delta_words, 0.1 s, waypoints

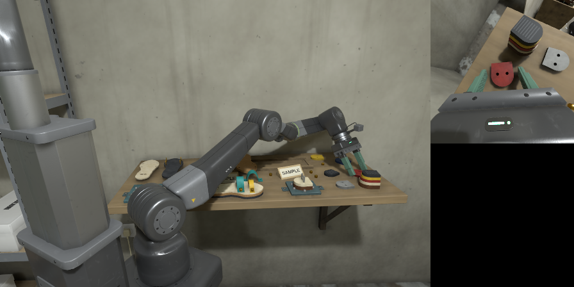R 524 443 913, 31 82 -49, -84 0 -54, 69. Base. Camera 461, -2 32 95, 100 6 0

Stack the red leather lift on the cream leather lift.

R up 1 ccw 1 close 40 B500500500
